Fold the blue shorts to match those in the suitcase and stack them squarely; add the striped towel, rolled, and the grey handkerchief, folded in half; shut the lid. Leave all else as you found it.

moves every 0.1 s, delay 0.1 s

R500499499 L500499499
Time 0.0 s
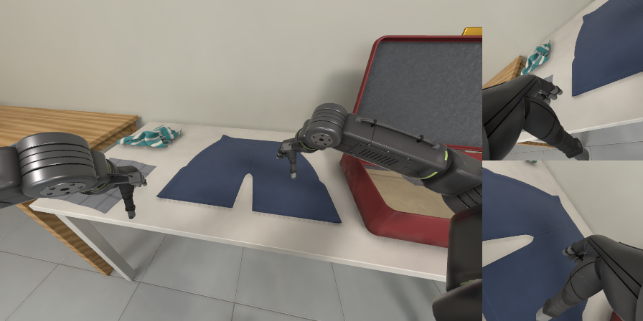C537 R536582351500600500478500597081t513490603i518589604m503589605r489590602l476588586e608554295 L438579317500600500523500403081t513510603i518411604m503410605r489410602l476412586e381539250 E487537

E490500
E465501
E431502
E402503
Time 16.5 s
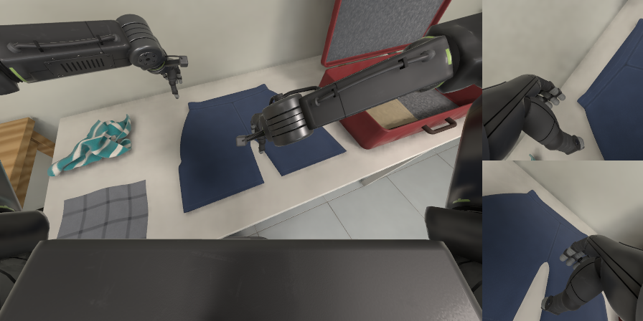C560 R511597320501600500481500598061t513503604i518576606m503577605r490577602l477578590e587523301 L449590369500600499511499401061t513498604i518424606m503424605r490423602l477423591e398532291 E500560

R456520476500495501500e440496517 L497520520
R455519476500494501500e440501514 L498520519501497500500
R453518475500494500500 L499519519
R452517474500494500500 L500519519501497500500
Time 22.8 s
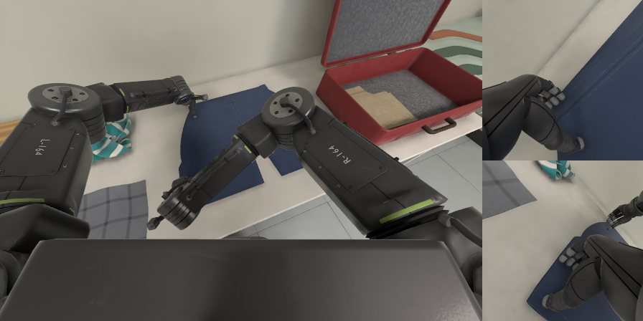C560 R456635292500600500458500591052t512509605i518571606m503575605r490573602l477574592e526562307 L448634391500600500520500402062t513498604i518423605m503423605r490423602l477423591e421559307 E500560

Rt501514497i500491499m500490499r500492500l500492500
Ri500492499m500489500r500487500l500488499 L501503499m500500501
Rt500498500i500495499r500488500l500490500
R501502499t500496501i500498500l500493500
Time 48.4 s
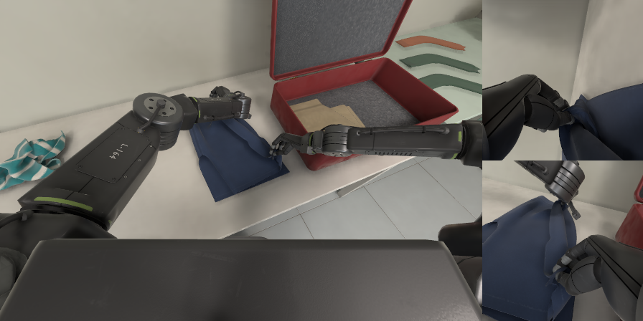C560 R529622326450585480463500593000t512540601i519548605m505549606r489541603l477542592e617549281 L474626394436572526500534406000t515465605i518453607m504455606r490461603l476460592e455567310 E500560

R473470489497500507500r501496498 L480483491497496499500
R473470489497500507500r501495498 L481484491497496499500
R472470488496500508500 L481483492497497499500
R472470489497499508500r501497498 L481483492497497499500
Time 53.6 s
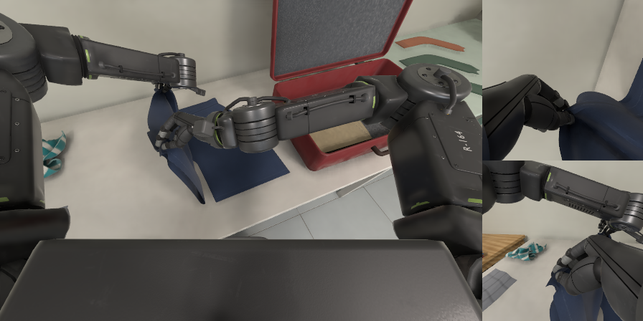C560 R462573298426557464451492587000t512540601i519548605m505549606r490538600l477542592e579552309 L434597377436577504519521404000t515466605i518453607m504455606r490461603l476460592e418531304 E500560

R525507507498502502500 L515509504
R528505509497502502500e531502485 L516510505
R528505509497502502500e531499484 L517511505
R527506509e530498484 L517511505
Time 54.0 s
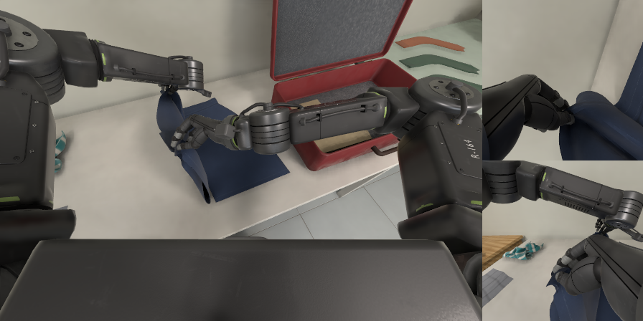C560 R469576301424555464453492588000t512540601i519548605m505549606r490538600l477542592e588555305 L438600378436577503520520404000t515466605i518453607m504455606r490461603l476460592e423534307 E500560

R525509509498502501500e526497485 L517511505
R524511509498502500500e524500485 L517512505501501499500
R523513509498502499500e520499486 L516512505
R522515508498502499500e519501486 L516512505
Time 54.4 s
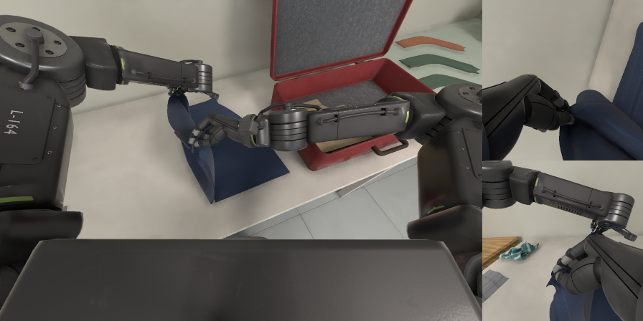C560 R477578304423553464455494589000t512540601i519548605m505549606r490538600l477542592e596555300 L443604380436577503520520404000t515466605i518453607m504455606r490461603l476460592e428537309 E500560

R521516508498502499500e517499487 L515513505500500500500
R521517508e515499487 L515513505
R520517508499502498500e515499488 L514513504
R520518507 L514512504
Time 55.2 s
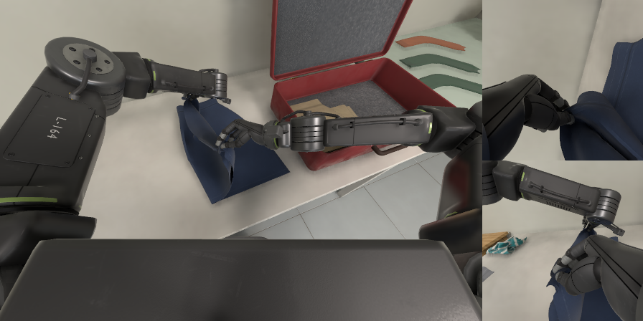C560 R490589310423554466458498591000t512540601i519548605m505549606r490538601l477542592e607555292 L452612384436577503520520404000t515466605i518453607m504455606r490461603l476460592e438545312 E500560

R518519506500502497500 L511511504
R518519506499502497500 L511511503501500501500
R518520506500501497500 L510510503501501501500
R518520506500501497500 L510510503
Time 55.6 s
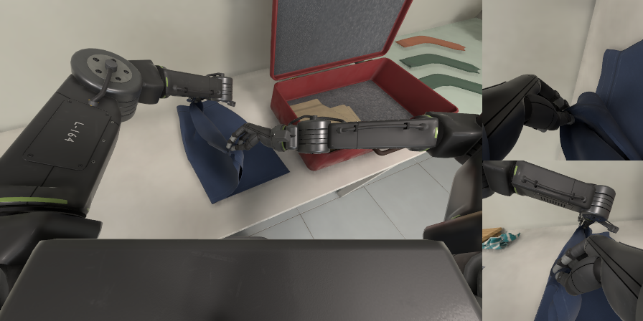C560 R496595313424556467460499591000t512540601i519548605m505549606r490538601l477542592e610555289 L456616385436576503520520404000t515466605i518453607m504455606r490461603l476460592e443549313 E500560

R518520506 L509509503500501502500
R518520506501501497500 L509509503501501502500
R517520505 L509509502501501502500
R517520505501501497500 L509508502501502501500
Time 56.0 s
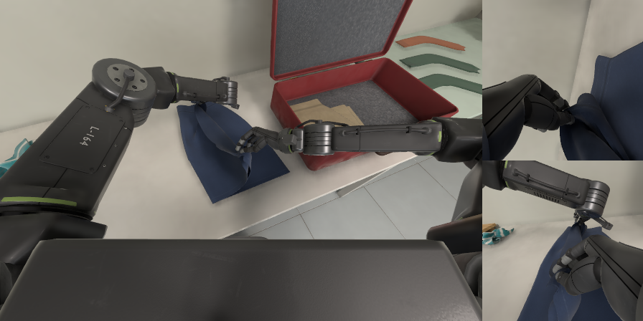C560 R502602315425558468460500592000t512540601i519548605m505549606r490538601l477542592e612555286 L459619387434575504519521404000t515466605i518453607m504455606r490461603l476460592e447553313 E500560

R516521505501501497500 L508508502501502501500
R515521505 L508507502
R515522505501501497500 L507507503501501502500
R515522505502501496500 L508507502501502502500
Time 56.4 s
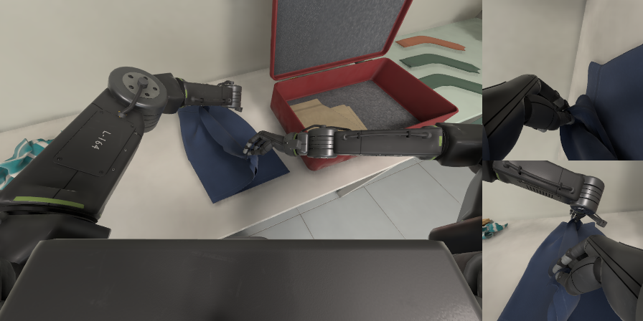C560 R508609317427561469461500592000t512540601i519548605m505549606r490538601l477542592e614556284 L462622388433574506517522404000t515466605i518453607m504455606r490461603l476460592e451556312 E500560

R514522505502501494500 L508507502501502502500
R513522504503501494500 L507506502501502502500
R512521503502501494500 L506506502
R511519502502501495500 L504505501500501502500
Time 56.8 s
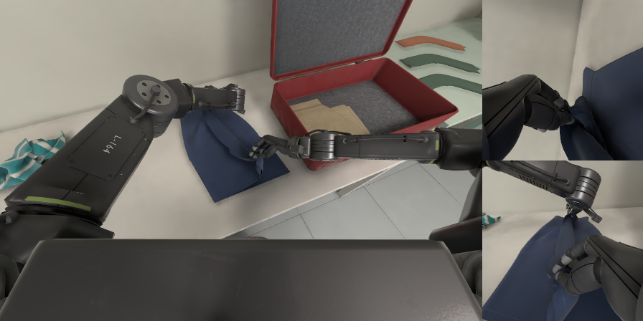C560 R512616319430565471462500592000t512540601i519548605m505549606r490538601l477542592e614557283 L464624389432573507515523404000t515466605i518453607m504455606r490461603l476460592e455560312 E500560

R508515502502501496500 L504504501e509514496
R506512501 L503503500501501501500
R503507500501501498500
hold
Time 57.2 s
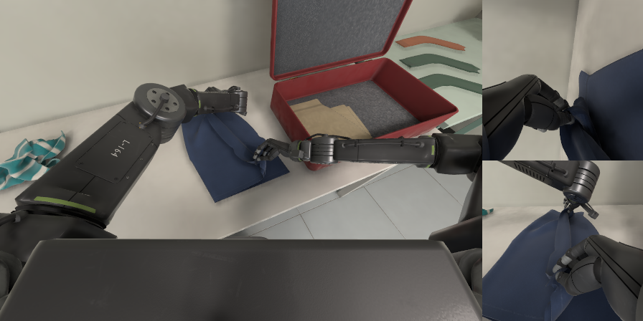C560 R516622320432568473463500593000t512540601i519548605m505549606r490538601l477542592e614559282 L466626390431572508513524404000t515466605i518453607m504455606r490461603l476460592e458563311 E500560

hold
hold
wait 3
R498499499 L497499499
hold
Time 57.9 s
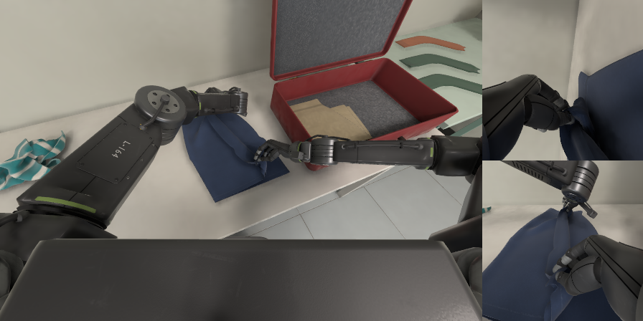C560 R516623320433569474463500593000t512541601i519548605m505549606r490538601l477542592e615560282 L466627390430571509513524404000t515466605i518453607m504455606r490461603l476460592e458564311 E500560

hold
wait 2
R500500499 L501499499
R502500499 L503500500499500501500
R503501499500500499500 L505500501e510511496
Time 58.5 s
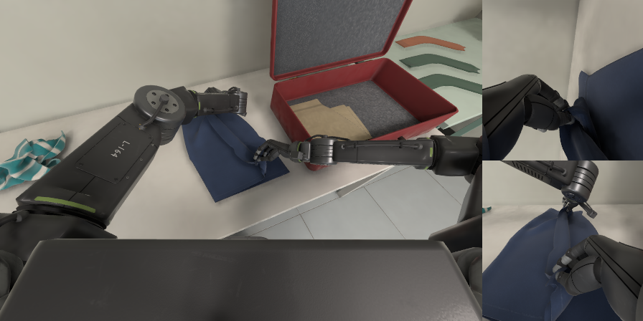C560 R516623320433569474463500593000t512541600i519548605m505549606r490538601l477542592e615560282 L466627390430571509513524404000t515466605i518453607m504455606r490461603l476460592e458564311 E500560

R504501499 L506500501e510511495
Le507509497
hold
hold
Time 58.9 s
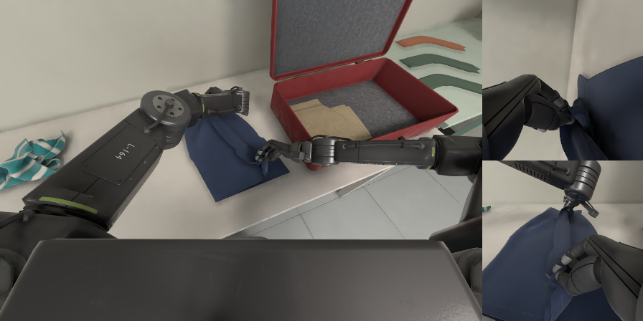C560 R517623320433570474463500593000t512541600i519548605m505549606r490538601l477542592e615559282 L468627391430571508513523404000t515466605i518453607m504455606r490461603l476460592e460567310 E500560

hold
hold
R501498499t505522486i497481491m499489494r500501500l499503501 L500499500501501499500t504463477i497522489m500509494r499497500l499498501
R503498499500500499500t502501500i498499499m498504499r499512503l496513502 L501499501502501499500t500488494i499502498m499493500r499487502l497488503
R506497499500500498500t501472505i499520501m498518500r498528503l498528501 L503498502503502498500t498520500i499484500m499479500r497468502l499472501
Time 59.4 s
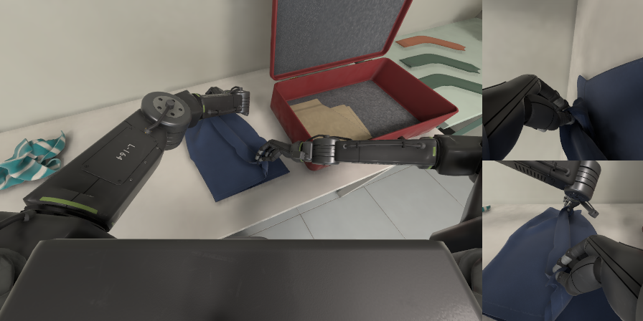C560 R518623320433570474463500593000t512541600i519549606m505550606r490540601l476544593e615559282 L468627391430571509512524404000t515465605i519453607m504455606r489459603l476458593e460567310 E500560

R508497498t501462504i499526500m499521499r499529501l500526499 L505497503503503497500t498533500i499474499m499471500r499467500l501471499e498505499
R510496499501500497500t501464501i499525498m500518499r501520499l503520497 L506496503504504497500t499537499i499472498m500475499r501478498l502479497e494504499
R511496499501500496500t500482499i499512499m500512499r502510499l503510497 L506496503504505496500t499519498i500484498m500487499r502490497l501488497e492503500
R511496500502500495500t500494499i500503499r501507499 L507496502504505496500t500505499i500495499m500496499l502494498e493502501
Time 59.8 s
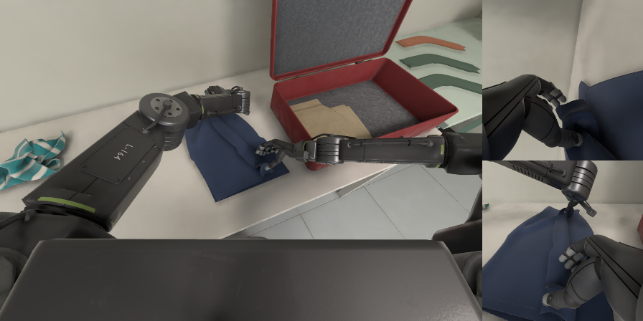C560 R521623320435571474463500593057t513504605i518576605m503572606r489571603l476573592e616556281 L470626393432572513510527404060t513497605i517425605m503425605r488425603l475427592e459567310 E500560

R510496501502500495500t499500500r500505499 L507495502504505496500t500499500e492501501
R510496501502500495500i500499500 L507494502504505496500m500501500
R510495501502500495500 L508493502504505496500
R510494501502500495500 L507492502504505496500
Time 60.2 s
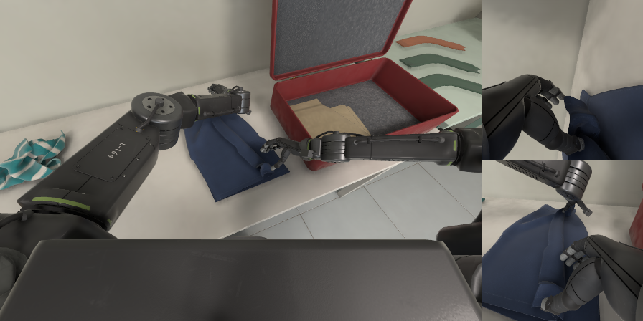C560 R524621321439575476464500593062t512502604i518576605m503576605r489577602l477578591e617552280 L473625394436574520506531405062t513498604i518423605m503423605r489423602l477422591e456567310 E500560

R509494501502500495500 L506492501504505496500
R508494502502500495500 L506492501503504495500
R507494502502500495500e497481504 L505492501502504495500
R507493502502500495500e496482504 L505491501501503495500
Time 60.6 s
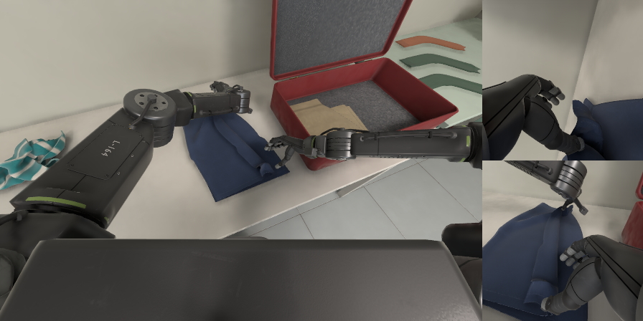C560 R528620322443579478464500593062t512502604i518576605m503576605r489577602l477578591e618548279 L475623395441576526502534406062t513498604i518423605m503424605r489423602l477422591e453566311 E500560

R507493502502500495500e497482503 L505490501500503495500
R507492502502500495500e498484501 L505490500500503495500
R506491501502500495500e499485500 L504489500500503495500
R506491501501500495500e498488500 L504489500500503495500
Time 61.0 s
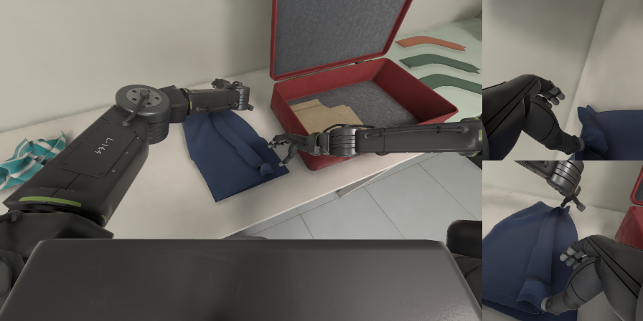C560 R530618323447582480464500593062t512502604i518576605m503576605r489577602l477578591e617543280 L478620396446579528501534406062t513498604i518423605m503424605r489423602l477422591e451564311 E500560

R505490501501500495500e498487500 L504487500500503495500
R505490501502499495500e499487499 L504487499500503495500
R505489501502499495500e498489499 L503487498500503495500
R504489501502500495500e498490499 L503487498500502495500
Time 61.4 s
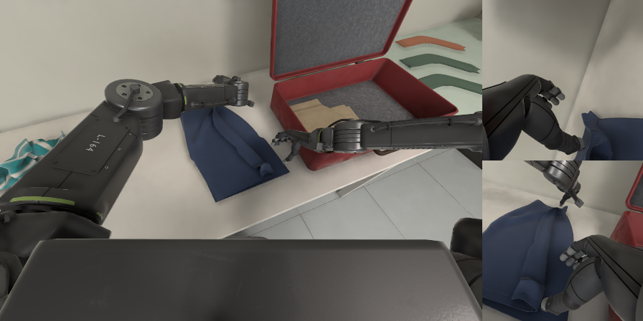C560 R533615323451585481464500593062t512502604i518576605m503576605r489577602l477578591e617539279 L479616396451582530500534406062t513498604i518423605m503424605r489423602l477422591e448561312 E500560

R503490501501500495500e499491499 L503488498500502496500
R502492501501500496500 L501490499500502497500
R502494500 L501493499
L500495499500501498500
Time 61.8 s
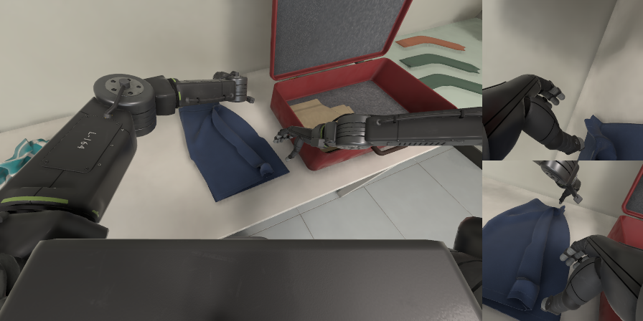C560 R534612324456588482464501593062t512502604i518576605m503576605r489577602l477578591e618536278 L480613396456584531499534406062t513498604i518423605m503424605r489423602l477422591e446559312 E500560

hold
hold
hold
R492499498501500497500t500497500i500503500m500502500r500503500l500502499e500509503 L496499491499499498500t500502500i500498500m500497500r501498500l500498499
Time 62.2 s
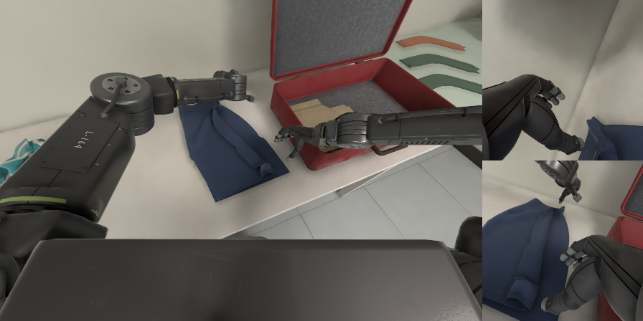C560 R535612324456588482463501593062t512502604i518576605m503576605r489577602l477578591e618535277 L481612396457585531499534406062t513498604i518423605m503424605r489423602l477422591e445558312 E500560

R484500496503500494500t500492500i500508500m500508500r500508500l500507497e498515508 L494499483497499495500t500507500i500493500m500492500r501492500l500494497
R474500494504500491500t501490500i500510500m500511500r500510500l499509496e492522516 L490499473494498492500t500510499i500491500m500489500l499491496
R467501493505500488500m500508500l499506497e484519526 L488499466492498489500i500493500r500493500l499492496
R463502493506500487500l500503498e475515534 L486500462491497487500t500504500r500496500
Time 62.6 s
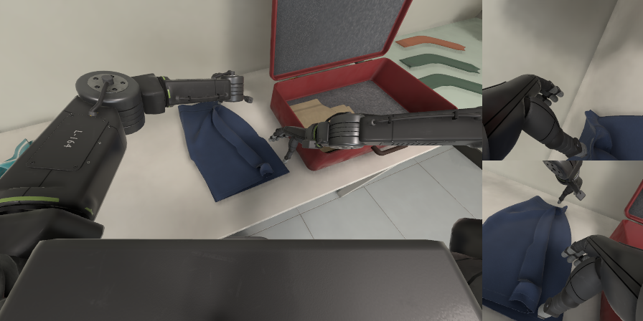C560 R530612323462591484463501593080t513493604i518586605m503586605r489586602l476585588e617539279 L479612390461588528502531405079t513506604i518414605m503414605r490416602l477417588e440557312 E500560

R461503493507500486500t500499500 L485501461490497486500m500499500e461491492
R460504492507500486500 L485501462490497486500e463486491
R460506491507500486500 L484502463489497486500e468482492
R458508490507498487500 L483505464490496486500e468484490
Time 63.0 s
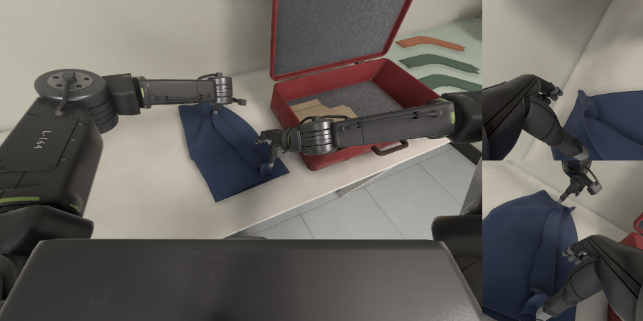C560 R518614321477597490463501593081t513491604i518587605m503587605r489587602l477586586e608543291 L475613378475595518508521403081t513509604i518413605m503412605r490413602l477416588e427554310 E500560

R457510490507497487500 L482508464490496487500e468491488
R457513490506495487500 L481513465491495487500e468499486
R458517490506495487500 L482519467491495487500e469505485
R465521491505495488500 L486524472492495488500
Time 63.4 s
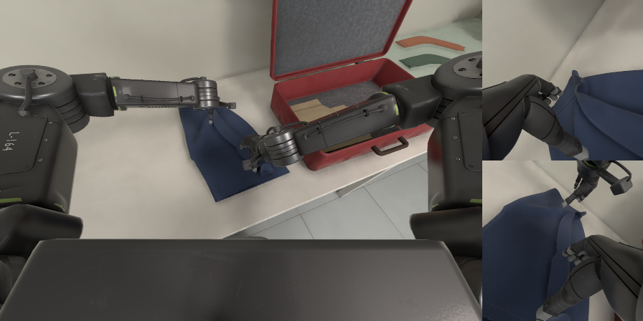C560 R506618319492600497460500592081t513492604i518587605m503587605r489587602l477586586e590544304 L470617367488599508515509402081t513509604i518413605m503412605r490413602l477416588e417551306 E500560

R473525492505495490500 L490527479493496489500
R484527494 L496528487
R491527496502498497500 L499529493
R497524498 L501526497
